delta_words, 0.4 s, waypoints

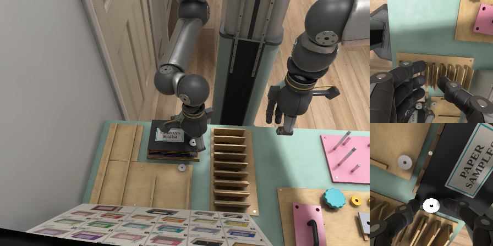R 13 718 435, 0 100 -1, -42 1 91, 32, tips 0 -26 145, 23 102 129, 0 24 146, -23 99 132. L 231 567 392, 0 100 -1, -6 -1 -100, 15, tips 0 17 145, 23 -16 147, 0 -15 147, -23 -16 147. Base. Camera 783, -1 82 58, 100 2 0

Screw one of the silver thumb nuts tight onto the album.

R right 1 up 1 away 1 cw 2 close 7t500506499i500500500m500497500r500503497 L right 0 close 1t500500500i500500500m500500500r500500500 B500500500
